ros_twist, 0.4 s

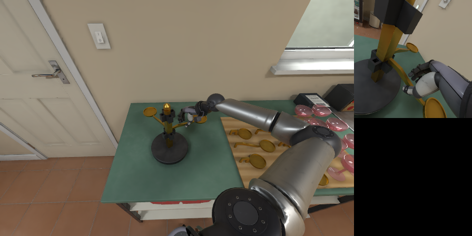R 458 -345 137, 3 28 -96, 99 9 6, 24, tips 13 21 104, 18 57 105, 4 57 105, -11 57 102. Base. Head -37 46. Camera 115 -51 641, 56 -41 -72, -60 -80 0

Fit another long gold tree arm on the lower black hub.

twist: {linear: {x: -0.028, y: -0.051, z: 0.061}, angular: {x: 0.01, y: 0.00, z: -0.04}}
gripper: {position: 0.024}
thumb: {thumb_x: 0.000, thumb_y: 0.000, thumb_z: 0.000}
index: {index_x: 0.000, index_y: 0.000, index_z: 0.000}
middle: {middle_x: 0.000, middle_y: 0.000, middle_z: 0.000}
ring: {ring_x: 0.000, ring_y: 0.000, ring_z: 0.000}
cmd_vel: {linear: {x: 0.000, y: 0.000}, angular: {z: 0.000}}
head: {pan: 0.00, tilt: 0.00}
